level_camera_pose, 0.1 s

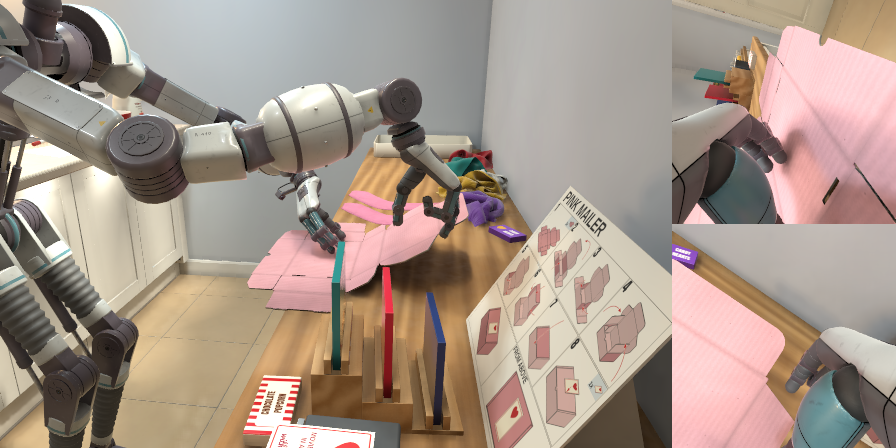R 171 329 982, -22 97 4, 96 23 -13, 50, tips 21 10 153, 21 106 154, 9 54 93. L -6 453 1234, 66 74 -17, 19 6 98, 83, tips 21 -6 153, 30 -110 154, 6 -110 155. Base. Camera 476, 0 32 95, 100 1 0
R543582496478597504596523487050t500500500i500500500m500500500 L498613558566574483519506598083t500500500i500500500m500500500 B500500500

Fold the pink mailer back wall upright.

R544583495479598503597521486050m499500500 L499616559565574483519505598082t510499501i503500500
